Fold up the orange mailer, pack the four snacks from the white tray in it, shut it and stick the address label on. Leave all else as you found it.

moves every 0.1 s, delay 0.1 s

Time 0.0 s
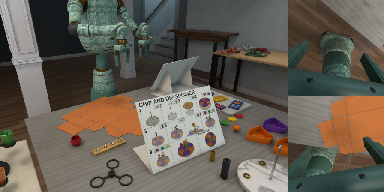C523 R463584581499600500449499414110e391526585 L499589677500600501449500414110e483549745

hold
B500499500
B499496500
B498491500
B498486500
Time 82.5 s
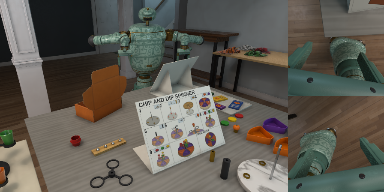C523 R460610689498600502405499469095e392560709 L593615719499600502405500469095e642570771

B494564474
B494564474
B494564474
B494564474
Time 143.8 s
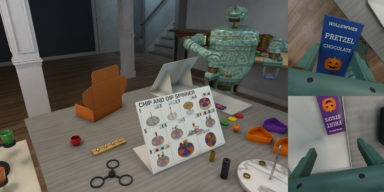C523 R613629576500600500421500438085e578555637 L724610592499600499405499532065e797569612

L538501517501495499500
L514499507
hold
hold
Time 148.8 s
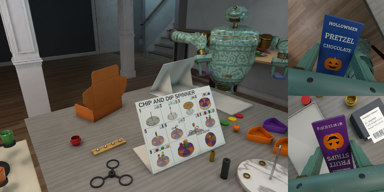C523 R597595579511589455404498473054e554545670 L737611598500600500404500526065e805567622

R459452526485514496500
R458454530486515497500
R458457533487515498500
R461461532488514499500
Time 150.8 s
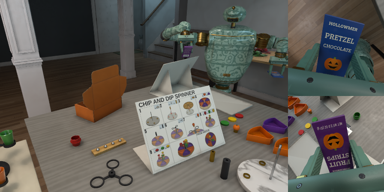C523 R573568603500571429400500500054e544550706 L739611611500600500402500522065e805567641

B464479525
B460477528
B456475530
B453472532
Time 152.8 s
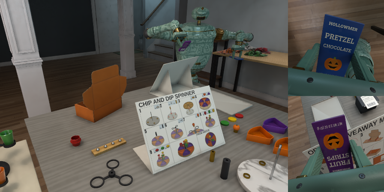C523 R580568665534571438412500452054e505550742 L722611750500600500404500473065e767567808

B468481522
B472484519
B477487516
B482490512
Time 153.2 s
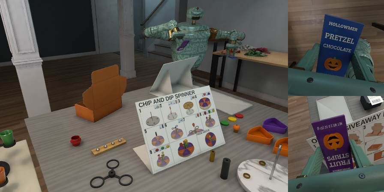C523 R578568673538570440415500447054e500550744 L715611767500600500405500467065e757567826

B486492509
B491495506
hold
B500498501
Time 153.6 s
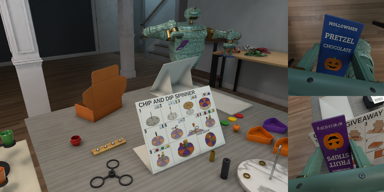C523 R578568676539570441416500445054e498550745 L712610773500600500406500465065e753567832

B500494501
B499489502
B499485503
B499481505
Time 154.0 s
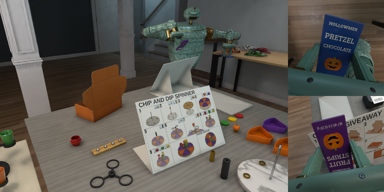C523 R576568675539571441417500445054e494550744 L710611772500600500406500465065e749567831

B499477506
R500500500 B499473507
B498469508
B498465509
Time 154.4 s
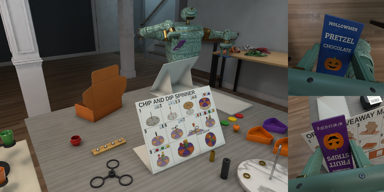C523 R569568671540571442418500443054e486550738 L701611771500600500407500463065e739567831

B498460509
B498457510
B497454511
B497452512
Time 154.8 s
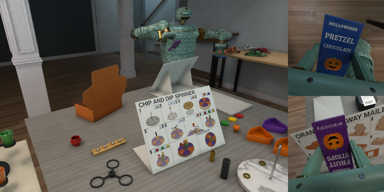C523 R557568664542571443419500441054e472550729 L686611768500600500408500460065e722567829

B497448513
B497445513
B497443513
B497442514
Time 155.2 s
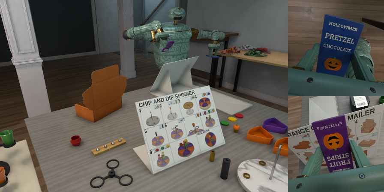C523 R542568656544571444422500438054e454550717 L667611765500600500410500457065e700567826

B497440515
B497439515
B497438515
B497437515
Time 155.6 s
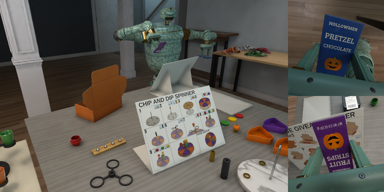C523 R526568645546571446424500435054e434550702 L646611759500600500412500453065e676567822

B497437515
B497436515
B497437515
B497437516
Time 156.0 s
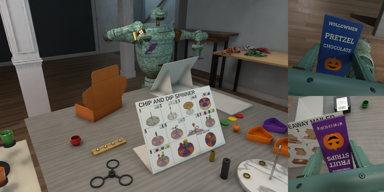C523 R508568633549571448427500431054e415550686 L624611753500600500414500449065e651567817

B497438515
B496439515
B497441514
B497442514
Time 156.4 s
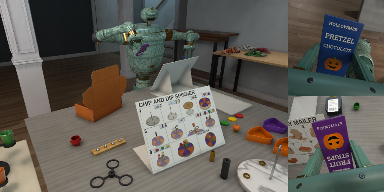C523 R492568621551571451431500428054e397550669 L602611745500600500416500445065e626567811

B497445513
B497447513
B497450512
B497453512
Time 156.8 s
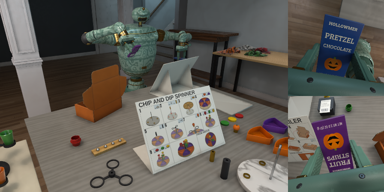C523 R479568609553571453433500425054e382550655 L583611738500600500418500442065e606567804

B498456511
B498459510
B498462509
B498466508
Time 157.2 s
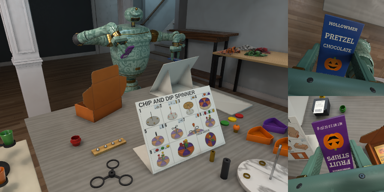C523 R468568600554571454436500423054e370550642 L569611731500600500420500440065e590567799

B498470507
B499475506
B499479505
B499483504
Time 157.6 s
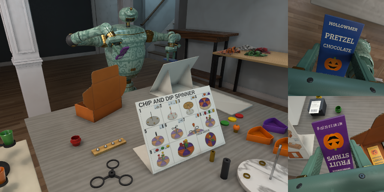C523 R461568593555570456437500422054e363550635 L559611727500600500421500438065e580567795

B499487503
B499491502
hold
B500498501
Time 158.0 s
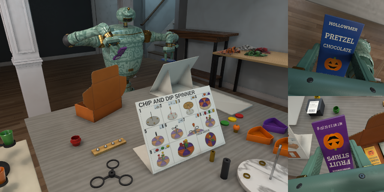C523 R458568591556570456438500422054e360550632 L555611725500600500422500437065e576567794

B500495502
B500491502
B499486503
B499482504
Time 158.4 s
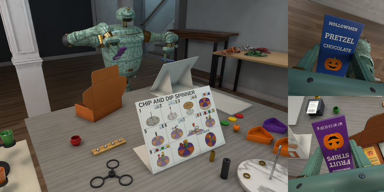C523 R457568589556571456438500421054e358550629 L554611724500600500422500437065e573567793

B498477506
B498473507
B498469508
B498465508
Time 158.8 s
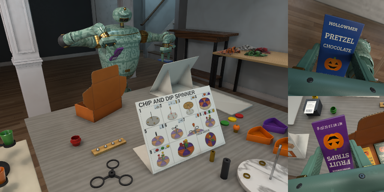C523 R452568584556571457440500420054e352550621 L546611720500600500423500436065e563567789

B498461509
B498458511
B497455511
B497452512
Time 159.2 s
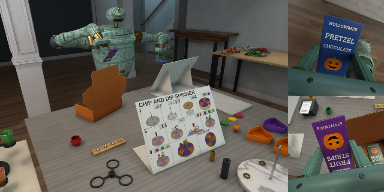C523 R443568574558571459442500419054e341550608 L533611714500600500425500434065e547567782

B497449513
B497446513
B497443513
B497442514
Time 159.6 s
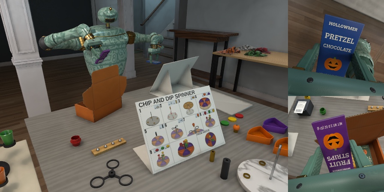C523 R431568561559571461445500416054e328550591 L516611704500600500428500431065e528567773

B497441515
B497439515
B496437515
B496437516
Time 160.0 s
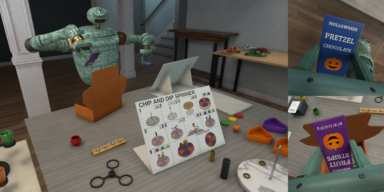C523 R419568546561571464449500414054e314550571 L498611692500600500431500428065e506567761

B497437516
B497437515
B497437515
B497438515
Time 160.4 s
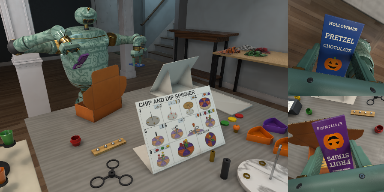C523 R407568530562571466453500412054e301550550 L478611679500600500434500425065e483567749

B496439515
B496440515
B497442515
B497443514
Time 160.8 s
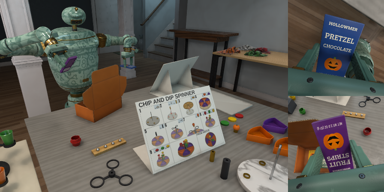C523 R395568513564570469457500410054e289550529 L460611666500600500438500422065e463567736

B497445513
B497448512
B497451512
B497454511
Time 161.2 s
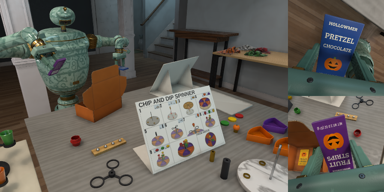C523 R386567499565570472460500408054e280550511 L445611654500600500441500419065e445567723

B498457511
B498460510
B498464509
B498468508
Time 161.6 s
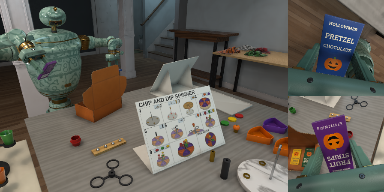C523 R379568486566571474463500407054e273550496 L434611643500600500443500418065e432567713

B498472507
B498476506
B499481505
B499485503
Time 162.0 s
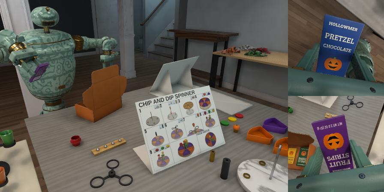C523 R375568478566571475465500406054e269550487 L426611636500600500445500417065e424566708

B499489502
B500494502
hold
hold
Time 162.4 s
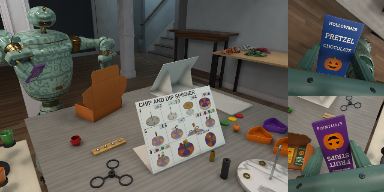C523 R374568475567570476466500406054e267550484 L424611634500600500445500416065e422566706

hold
hold
hold
hold
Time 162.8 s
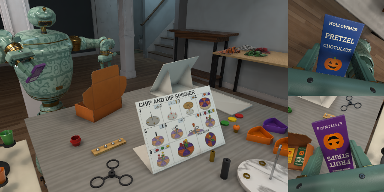C523 R374568476567571476466500406054e268550484 L424611634500600500445500416065e422566706

R501522513505503510500 L503498476
R503545524510507520500 L506496450
R506557528512508524500 L509497437500501500500
R505556529512508524500 L509498437
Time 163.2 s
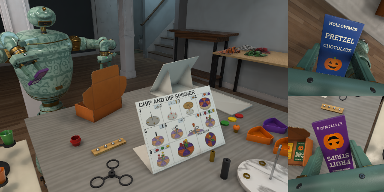C523 R375580482551583479459502409054e278547482 L426610621499600500445500416065e431569688

R502552531512508524500e550490496 L507501439499501499500
R502551531512508524500e554491500 L507505439
R503552530513508524500 L508512439499501499500
R503548529512508523500 L508518440499501499500e499519442
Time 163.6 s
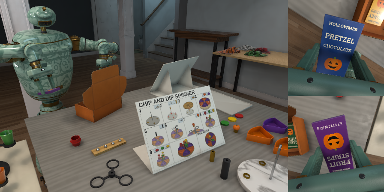C523 R377603495517598491448502415054e300544481 L429612595499600501444500417065e436572662

R502529519507505514500 L507522443499501499500e493523444
R500509508 L506524445
L506525445
L506525448499501498500
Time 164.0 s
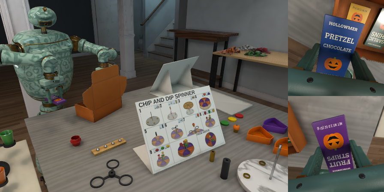C523 R378614501500600500443500418054e309545482 L432622571499600501443500418065e432580638

L504516467
L501506488
R499498501500500500500
L500499502499500500500
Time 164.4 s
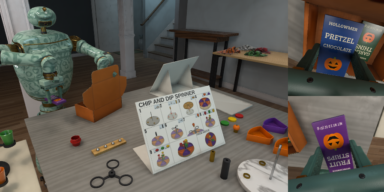C523 R378613501500600500443500418054e308545482 L434628559500600501443501418065e428583630

R499500500
hold
hold
hold
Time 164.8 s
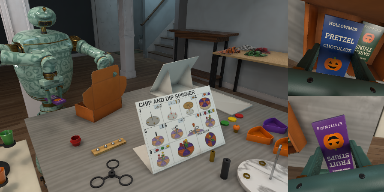C523 R378614501500600500443500418054e308546482 L434628559500600500443500418065e428583631

R498499501 L498498501
hold
hold
R499498501
hold
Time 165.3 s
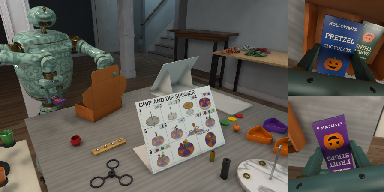C523 R378613501500600500443500418054e308545482 L433628559500600500443500418065e428583631

R499499501
L500509500
L500527499
L500539498
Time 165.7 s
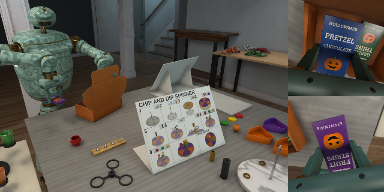C523 R378613501500600500443500418054e308545482 L434633559500600500443500418065e427586630

L501539499e487526498
L501532500
L500526500
L499518500
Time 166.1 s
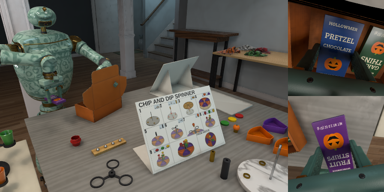C523 R378613501500600500443500418054e308545482 L434647558500600500443500418065e422595630

L499511501
L499504501
L500501501
L500500501500500500513
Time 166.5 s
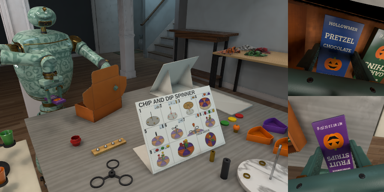C523 R378613501500600500443500418054e308545482 L434650558500600500443500418065e422596630

hold
hold
hold
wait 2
R516498516 L499472501
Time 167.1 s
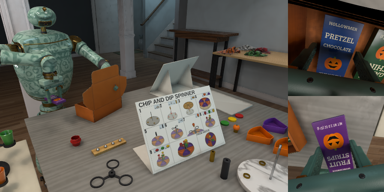C523 R378613501500600500443500418054e308545482 L434651558500600500443500418078e422596630

R532496531 L499444501500500500497
R541497539 L501432504499502500500
R540500539 L502436511500505501493
R539506538 L508443525500513502500
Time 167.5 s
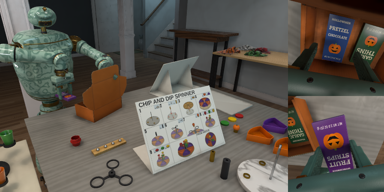C523 R393613515499600500443499418054e327543489 L435626560500600499440499420068e429583632

R538512537 L515453540499522504491
R538518537 L520461550498527505500e515484542
R537522535 L521464553498529505491e511486543
R536526533 L521466553498529504500e509480543
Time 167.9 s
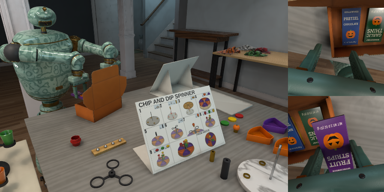C523 R409620529499600500443499418054e345548500 L443609578494600497416493446050e435575648

R533525531 L522466551498530504494e508469543
R520516521 L523470542497531503500e505469533
L523474528495532502500e502477519
L521480506493531500500e501486501
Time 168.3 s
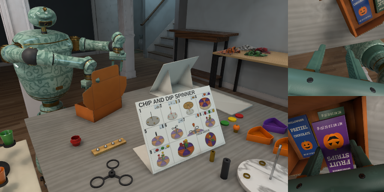C523 R419627538500600500443500418054e354553509 L453596595488599495401488488044e437564663

L521487488492531499500e500497484
R500500500 L522494472490531497500
L521498462488530497500
L520499456487529496500
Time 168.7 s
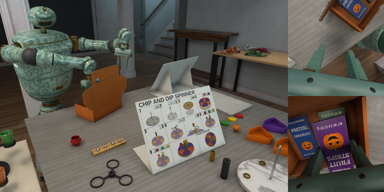C523 R419627538500600500443500418054e354554509 L463593585486598487406491533044e437565652

L518500457488527496500
L510501472492517497500
L502501489
hold
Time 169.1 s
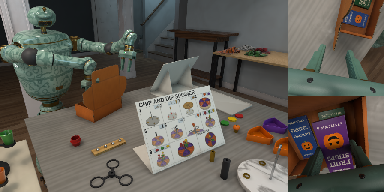C523 R419627538500600500443500418054e354554509 L468593573484596479418498557044e434566637

L499499501500500499500
hold
hold
hold
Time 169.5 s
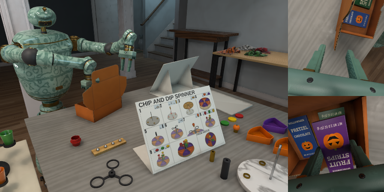C523 R419627538500600500443500418054e354554509 L468593573484597479418499557044e434566637

hold
L498500501
hold
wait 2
R501526500
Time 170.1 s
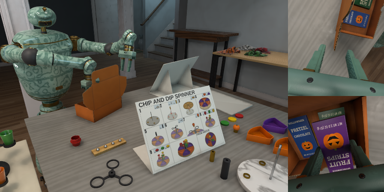C523 R419627538500600500443500418054e354554509 L468594573484597479418499557044e434567638

R502552500
R501554501
R501537500 L499499501
R499521500
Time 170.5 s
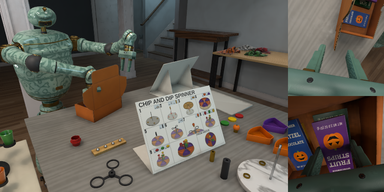C523 R420645538499600500443500418054e356566512 L468594573484597479418499557044e434567638

R498510501
R499504500
R499501500500500500513
hold
